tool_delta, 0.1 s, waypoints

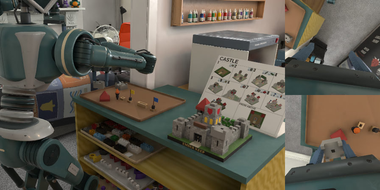R -212 430 1397, -1 100 0, 97 1 -25, 54. L -493 220 1604, 0 100 0, -93 0 38, 110. Base. Camera 1322, 1 33 94, 100 -2 0

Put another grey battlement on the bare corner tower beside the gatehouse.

R457591484500500510493 L500500500 B501500500
